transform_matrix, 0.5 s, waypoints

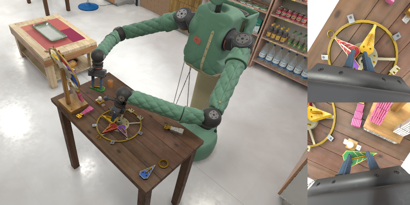R 812 -328 103, 25 20 -95, 62 -78 0, 42. L 885 -45 70, 19 -22 -96, -89 -45 -7, 23. Base. Camera 1505 828 1159, -55 -50 -66, -72 69 8
right matrix: 0.744 0.621 0.248 0.812 0.589 -0.784 0.196 -0.328 0.316 0.001 -0.949 0.103; gripper: 0.042
left matrix: 0.416 -0.889 0.193 0.885 -0.864 -0.453 -0.221 -0.045 0.283 -0.075 -0.956 0.070; gripper: 0.023
base: 0.000 0.000 0.000

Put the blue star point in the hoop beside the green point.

right matrix: 0.947 0.048 0.316 0.807 0.045 -0.999 0.017 -0.226 0.317 -0.002 -0.948 0.107; gripper: 0.038
left matrix: 0.784 -0.520 0.339 0.920 -0.539 -0.841 -0.043 0.147 0.308 -0.149 -0.940 0.071; gripper: 0.027
